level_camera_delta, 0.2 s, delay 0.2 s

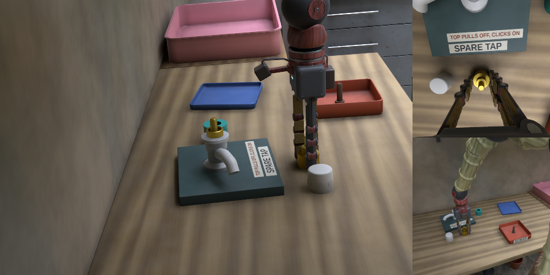R 144 533 1139, -1 100 -1, -4 1 100, 38. Camera 559, -4 39 92, 100 9 0

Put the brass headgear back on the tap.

R499473499500499500462
